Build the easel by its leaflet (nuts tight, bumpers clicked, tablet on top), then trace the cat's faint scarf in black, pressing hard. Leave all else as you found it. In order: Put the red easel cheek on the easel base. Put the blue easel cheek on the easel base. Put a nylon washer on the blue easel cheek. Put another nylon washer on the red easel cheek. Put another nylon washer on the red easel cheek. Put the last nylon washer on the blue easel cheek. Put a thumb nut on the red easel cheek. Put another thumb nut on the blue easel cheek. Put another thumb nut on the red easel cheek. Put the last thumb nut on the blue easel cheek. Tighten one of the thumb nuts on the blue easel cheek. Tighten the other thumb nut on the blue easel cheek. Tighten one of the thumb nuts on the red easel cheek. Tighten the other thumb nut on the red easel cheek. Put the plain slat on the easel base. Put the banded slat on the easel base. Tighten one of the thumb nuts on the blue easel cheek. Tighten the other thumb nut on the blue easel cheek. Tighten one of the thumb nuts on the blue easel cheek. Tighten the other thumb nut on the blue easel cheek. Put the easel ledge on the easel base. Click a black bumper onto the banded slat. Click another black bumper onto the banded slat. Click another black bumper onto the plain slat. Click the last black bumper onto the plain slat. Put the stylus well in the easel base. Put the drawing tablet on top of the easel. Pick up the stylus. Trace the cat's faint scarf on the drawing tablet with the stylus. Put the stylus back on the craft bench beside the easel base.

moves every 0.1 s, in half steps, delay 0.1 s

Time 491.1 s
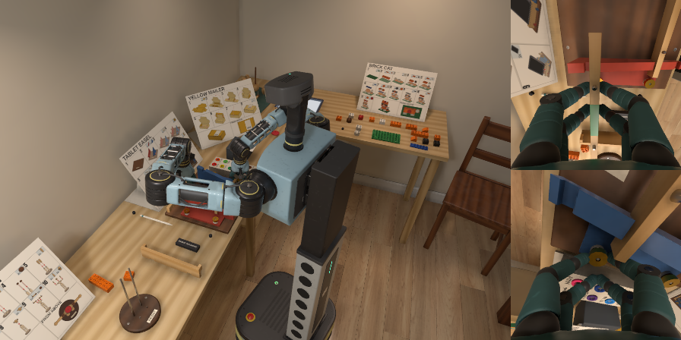C539 R487792591499596526400500495022t518484630i519522631m481507630r481495630e547712618 L431764540497600502594504466005t520509630i519488631m481488630r481509630e431694463

R503500494500508500500t500496500i500505500m500508501r500491501 Li499541468m499539470r499462469
Rt500490501i500510500m500518501r500480501 Li499541468m499539470r499462469
R502500498500506500500t500490501i500506500 Li499541468m499539470r499462469
R502498500500506500500t500496501i500501500m500511500r500488500 Li499541468m499539470r499462469
R504498500500510500500i500495500m500504500 Li499541468m499539470r499462469
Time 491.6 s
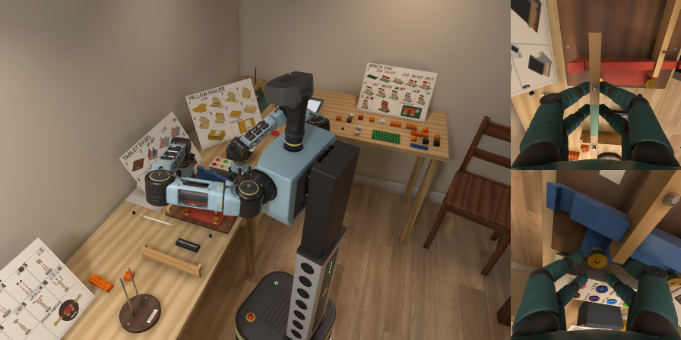C539 R487791590500596526400500499040t518473631i519530631m481525631r481476631e547713617 L431764540497600502594504466005t520509630i519488631m481488630r481509630e431694463

R506500499500528500500r500496500 Li499541468m499539470r499462469
R508500497500548500500r500498500 Li499541468m499539470r499462469
R508500497500564500500 Li499541468m499539470r499462469
R510498497500570500500m500499500 Li499541468m499539470r499462469
R511498495500572500500r500501500 Li499541468m499539470r499462469
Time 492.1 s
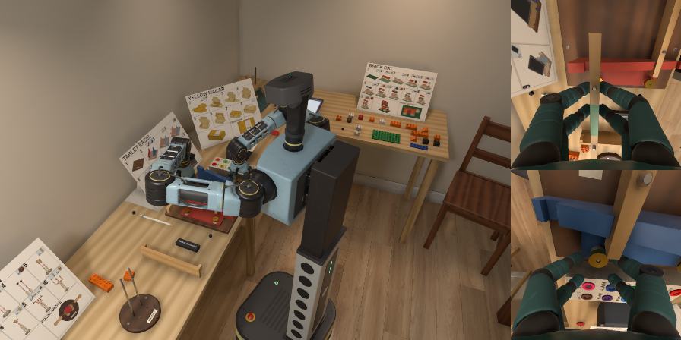C539 R489792590507597525404500527034t518475631i519525631m481526631r481474631e546714617 L431764540497600502594504466005t520509630i519488631m481488630r481509630e431694463

R511498495500570500500r500502500e490506495 Li499541468m499539470r499462469
R509500495500570500500m500499500 Li499541468m499539470r499462469
R507500495500566500500 Li499541468m499539470r499462469
R507500495500548500500 Li499541468m499539470r499462469
Li499541468m499539470r499462469
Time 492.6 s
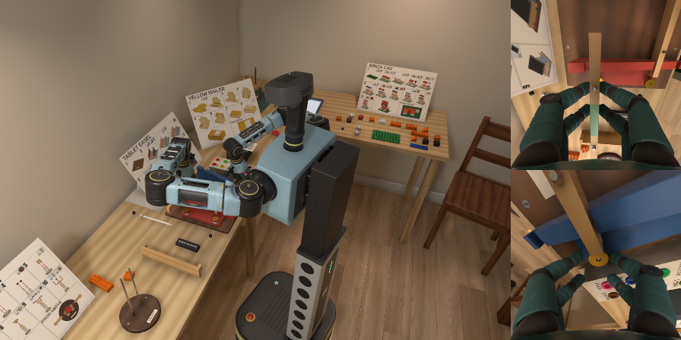C539 R490791589519597518432500573034t518475631i519525631m481525631r481475631e544717615 L431764540497600502594504466005t520509630i519488631m481488630r481509630e431694463

Li499541468m499539470r499462469
Li499541468m499539470r499462469
Li499541468m499539470r499462469
Li499541468m499539470r499462469
R500500500t500504500i500495500m500496500r500504500 Li499541468m499539470r499462469
R498498504500498500500i500499500 Li499541468m499539470r499462469
R498498504t500505500m500496500r500504500 Li499541468m499539470r499462469
